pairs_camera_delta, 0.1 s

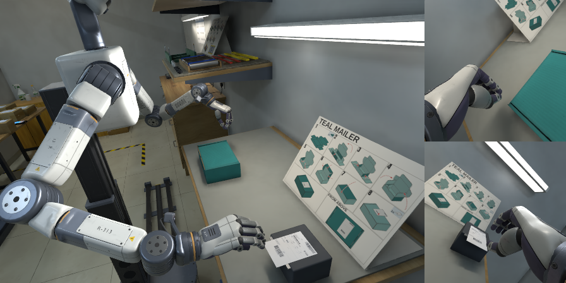R 93 239 566, 76 48 44, 60 -77 -20, 26, tips 15 26 125, 21 67 125, 4 67 125, -12 68 122, -27 70 109. L 68 -75 1180, 19 93 31, -95 9 30, 0, tips 15 -41 124, 21 -51 126, 4 -50 125, -12 -51 121, -27 -53 110. Base. Camera 1540, -11 -89 -45

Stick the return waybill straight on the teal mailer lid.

R: position x=+7 y=+20 z=+10 rotation rx=+1.4 ry=+2.5 rz=-5.3 grip=-1 thumb thumb_x=+0 thumb_y=+0 thumb_z=+0 index index_x=+0 index_y=+0 index_z=+0 middle middle_x=+0 middle_y=+0 middle_z=+0 ring ring_x=+0 ring_y=+0 ring_z=+0 little little_x=+0 little_y=+0 little_z=+0 | L: position x=+0 y=+0 z=+0 thumb thumb_x=+0 thumb_y=-3 thumb_z=-1 index index_x=+0 index_y=+4 index_z=-1 middle middle_x=+0 middle_y=+0 middle_z=+0 ring ring_x=+0 ring_y=-1 ring_z=+0 little little_x=+0 little_y=+0 little_z=+0 | base forward=+0 left=+0 turn_left=+0.0
